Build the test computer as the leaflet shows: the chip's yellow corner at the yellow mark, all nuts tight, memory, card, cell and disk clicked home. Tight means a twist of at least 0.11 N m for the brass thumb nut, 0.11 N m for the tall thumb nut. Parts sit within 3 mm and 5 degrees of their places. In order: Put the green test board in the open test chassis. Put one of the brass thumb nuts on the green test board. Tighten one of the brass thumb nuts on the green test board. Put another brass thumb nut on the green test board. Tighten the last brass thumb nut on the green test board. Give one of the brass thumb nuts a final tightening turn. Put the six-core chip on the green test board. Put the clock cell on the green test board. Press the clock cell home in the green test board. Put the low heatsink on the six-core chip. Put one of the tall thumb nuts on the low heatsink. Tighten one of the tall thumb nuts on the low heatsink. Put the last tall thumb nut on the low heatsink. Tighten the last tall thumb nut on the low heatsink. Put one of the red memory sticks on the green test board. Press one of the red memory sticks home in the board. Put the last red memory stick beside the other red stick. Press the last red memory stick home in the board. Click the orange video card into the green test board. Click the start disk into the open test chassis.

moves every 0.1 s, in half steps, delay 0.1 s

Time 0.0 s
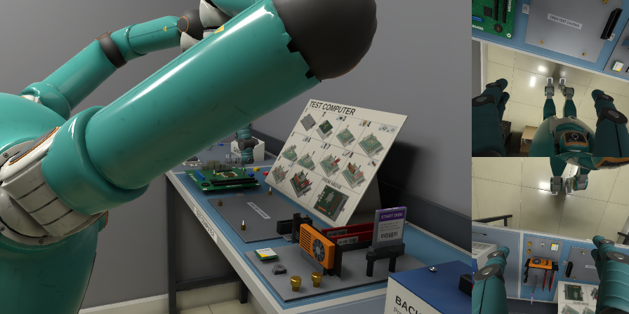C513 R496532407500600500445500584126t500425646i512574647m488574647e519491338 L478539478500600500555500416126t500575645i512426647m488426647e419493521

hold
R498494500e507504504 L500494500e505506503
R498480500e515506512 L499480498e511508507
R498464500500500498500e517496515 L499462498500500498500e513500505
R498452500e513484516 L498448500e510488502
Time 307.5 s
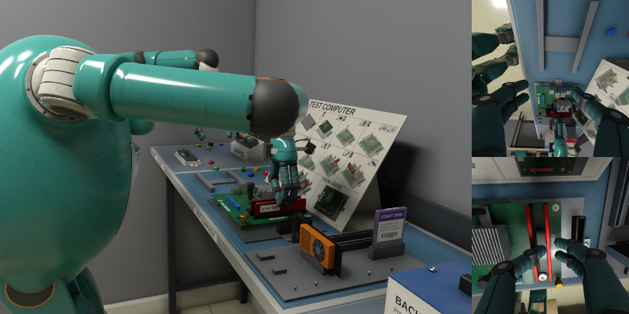C513 R529576473502600494536494407011t500485644i512514646m488514646e515516403 L486552547513593465593500535068t500543645i512458647m488458647e416503607

Rt500503501i500495500m500496500
Rt500504500i500495500m500495500
Rt500504500i500495500
Rt500499500i500500499m500495500
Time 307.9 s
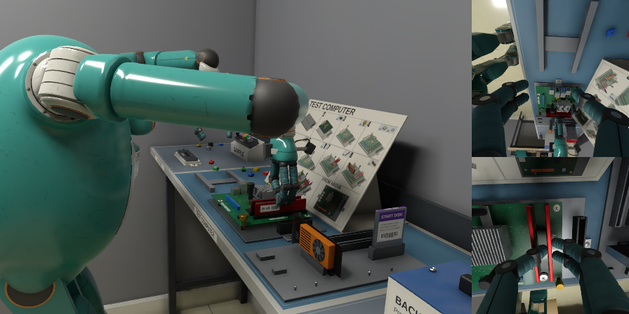C513 R529576473502600494535493407004t500488646i512509647m488509647e515516403 L486552547513593465593500535068t500543645i512458647m488458647e416503607

Rt500510495i500492496m500493496
Rt500524487i500482491m500483491
Rt500534477i500474485m500475485
Rt500533477i500474485m500475485
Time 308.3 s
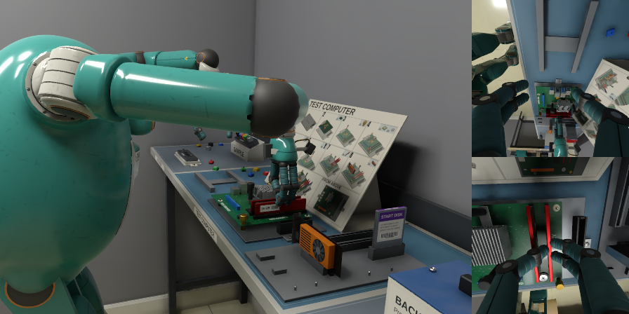C513 R529576473502600494535493407000t500490645i512507646m488507646e515516403 L486552547513593465594500535068t500543645i512458647m488458647e417503607

Rt500532478m500474485
Ri500473485
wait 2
R500502500
R500506500
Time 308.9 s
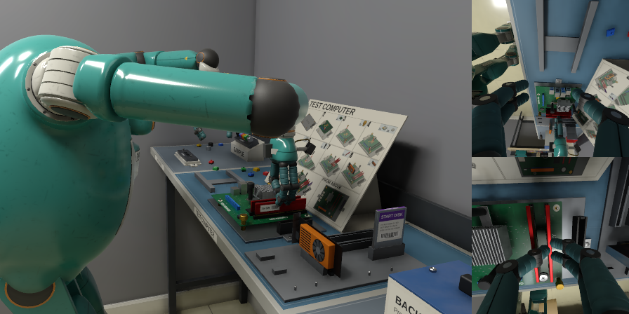C513 R529576473502600494535493407000t500491644i512507646m488507646e515516403 L486552547513593465594500535068t500543645i512458647m488458647e416503607

R500510500
R500514500
R498518500
R499522498
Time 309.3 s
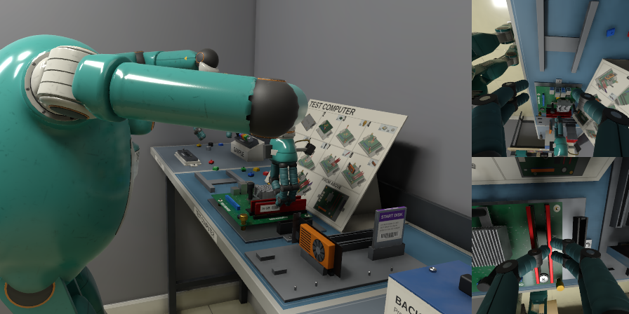C513 R529577473502600494535493407000t500491644i512507646m488507646e515516403 L486552547513593465594500535068t500543645i512458647m488458647e416503607

R499526498
R500530498
R500532498
R500534498
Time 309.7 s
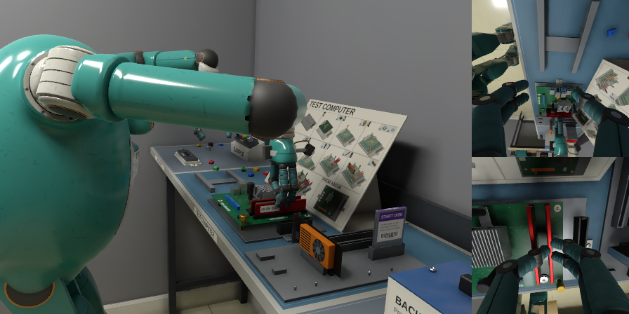C513 R529577473503600494535494407000t500492643i512508646m488508645e515517403 L486552547513593465594500535068t500543645i512458647m488458647e417503607

R501536496
R501536496
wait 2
R501526496
R501518496
R500514498
